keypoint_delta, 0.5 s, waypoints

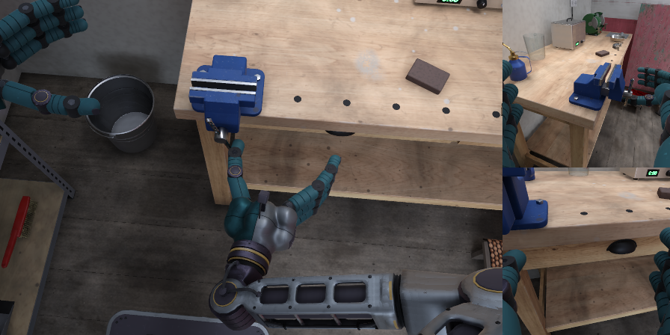R 72 958 410, 29 23 93, 96 -4 -29, 197, tips 0 -108 236, 37 117 235, 0 117 235, -37 117 235. L -340 743 542, 96 10 27, 28 -3 -96, 202, tips 0 120 232, 37 -117 234, 0 -117 234, -37 -117 234. Camera 1840, 0 92 38, 100 0 0

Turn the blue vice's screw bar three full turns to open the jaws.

R414446506495508500504500497t500485495i500500500m500500500r500500500 L499499500500500501500500501
